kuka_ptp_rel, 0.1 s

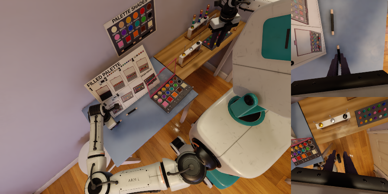R joints 120 67 -98 108 -73 105 -114, 400 -340 231, 0 0 -100, -41 -91 0, 30. L joints 87 67 -93 93 88 -84 -60, 465 405 42, 0 0 -100, -100 -6 0, 9. Torso joints 278. Base. Camera 115 289 857, 41 -16 -90, -60 -79 -13

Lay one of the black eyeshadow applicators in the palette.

L: PTP_REL {A1 -0.14, A2 -0.93, A3 0.55, A4 3.93, A5 -0.34, A6 -0.61, A7 4.86}
L: GRIP(6.3)
